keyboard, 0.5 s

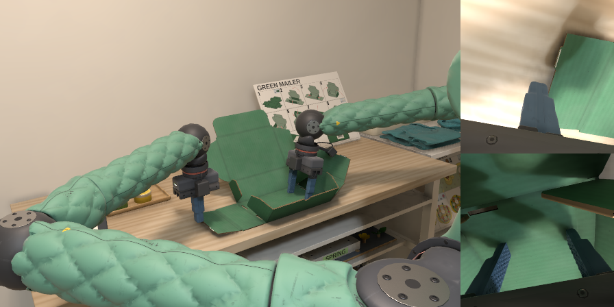R 176 550 1198, -18 98 -10, 51 0 -86, 70. L -111 527 1034, 0 100 0, 86 0 50, 0. Base. Camera 566, -2 33 95, 100 5 0

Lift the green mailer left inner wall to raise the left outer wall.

L> d2 f21
